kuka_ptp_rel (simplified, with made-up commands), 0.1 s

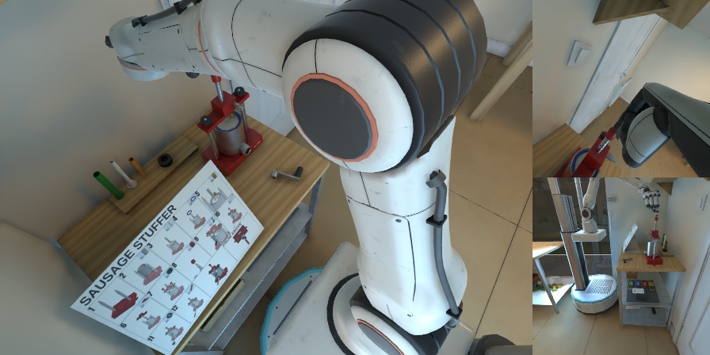R joints 4 18 98 -83 69 90, 684 -230 1138, 17 -29 -94, 20 -93 32, 0, tips 30 63 114, 24 68 177, 9 62 105, -14 57 94, -31 55 85. Torso joints 571. Base. Camera 162 152 1614, 36 -37 -86, -77 -63 -5

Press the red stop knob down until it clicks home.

PTP_REL {A1 -0.10, A2 0.19, A3 0.14, A4 -0.14, A5 -0.07, A6 0.42}
